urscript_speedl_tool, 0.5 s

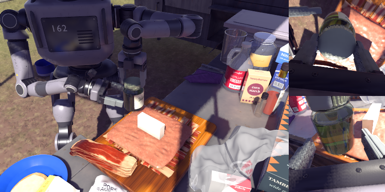R -89 568 768, 97 21 -13, -13 -1 -99, 94. L -43 494 762, 0 100 0, 94 0 -34, 70. Camera 678, 0 59 80, 100 0 0

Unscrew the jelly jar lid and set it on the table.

speedl(in_tool([0.000, -0.004, 0.099, 0.00, 0.00, 0.00]), a=5) # right
rq_move(0) # right
speedl(in_tool([0.000, 0.000, 0.000, 0.00, 0.00, 0.00]), a=5) # left
rq_move(91) # left
